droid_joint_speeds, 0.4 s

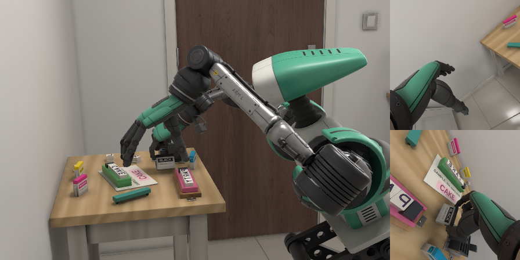R joints 144 60 -98 129 67 -93 49, 541 -220 52, 6 -43 -90, 99 14 0, 33, tips 15 14 124, 15 80 126, 6 44 63, -10 42 56, -22 41 51. L joints 150 67 -83 107 91 -95 38, 547 282 200, 0 1 -100, -100 1 0, 96, tips 15 12 123, 21 -106 124, 4 -106 125, -13 -107 122, -28 -104 102. Torso joints 46. Camera 508 1273 501, -4 -97 -24, -100 5 -3

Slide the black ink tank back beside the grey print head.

[0.09, -0.39, -0.26, 0.05, -0.34, -0.42, -0.03, 0.81, 0.000, 0.000, 0.000, 0.000, 0.000, 0.000, 0.000, 0.000, 0.000, -0.002, 0.004, -0.002, 0.000, 0.000, 0.000, 0.00, 0.00, 0.00, 0.00, 0.00, 0.00, 0.00, 0.00, 0.000, 0.000, 0.000, 0.000, 0.000, 0.000, 0.000, 0.000, 0.000, 0.000, 0.000, 0.000, 0.000, 0.000, 0.000, -0.001]
